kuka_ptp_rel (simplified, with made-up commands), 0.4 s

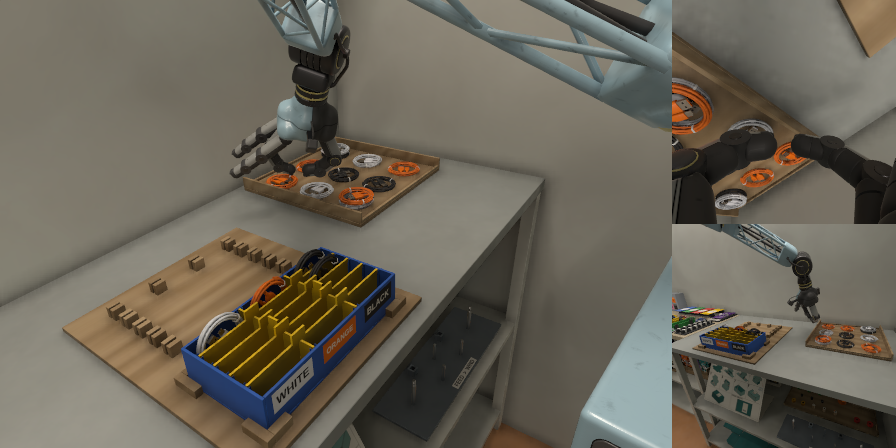R joints -32 60 -62 101 83 48 -114, 830 -123 954, 36 -4 -93, 63 75 21, 12, tips 0 -19 157, 30 123 158, 0 17 160, -30 125 157. Torso joints 550. Base. Camera 136 476 1339, 62 -62 -49, -73 -68 -5

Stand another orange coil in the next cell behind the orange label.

PTP_REL {A1 9.12, A2 5.70, A3 2.69, A4 -13.12, A5 1.07, A6 0.46, A7 -9.34}
GRIP(12.3)
SET_torso({t1 0.9})
